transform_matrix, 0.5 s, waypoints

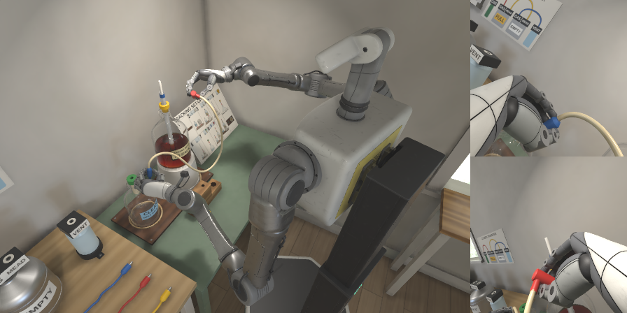R 645 69 530, -20 85 -48, 86 39 33, 16, tips 16 33 134, 25 65 136, 7 66 135, -11 77 132. L 599 344 314, 92 -32 -23, -36 -92 -17, 15, tips 16 -33 133, 25 -64 135, 7 -64 135, -11 -92 133. Base. Camera -186 598 1107, 54 -49 -69, -67 -74 0
right matrix: -0.473 0.858 -0.201 0.645 0.349 0.392 0.851 0.069 0.809 0.332 -0.485 0.530; gripper: 0.016; thumb: 0.016 0.033 0.134; index: 0.025 0.065 0.136; middle: 0.007 0.066 0.135; ring: -0.011 0.077 0.132
left matrix: 0.155 -0.363 0.919 0.599 -0.242 -0.916 -0.321 0.344 0.958 -0.173 -0.230 0.314; gripper: 0.015; thumb: 0.016 -0.033 0.133; index: 0.025 -0.064 0.135; middle: 0.007 -0.064 0.135; ring: -0.011 -0.092 0.133
base: 0.000 0.000 0.000

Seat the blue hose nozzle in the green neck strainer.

right matrix: -0.214 0.973 -0.086 0.700 0.212 0.132 0.968 0.091 0.954 0.188 -0.235 0.598; gripper: 0.002; thumb: 0.020 0.055 0.127; index: 0.024 0.052 0.131; middle: 0.006 0.058 0.132
left matrix: 0.005 -0.251 0.968 0.654 -0.027 -0.968 -0.251 0.398 1.000 -0.025 -0.011 0.331; gripper: 0.000; thumb: 0.018 -0.047 0.130; index: 0.023 -0.056 0.133; middle: 0.006 -0.060 0.134
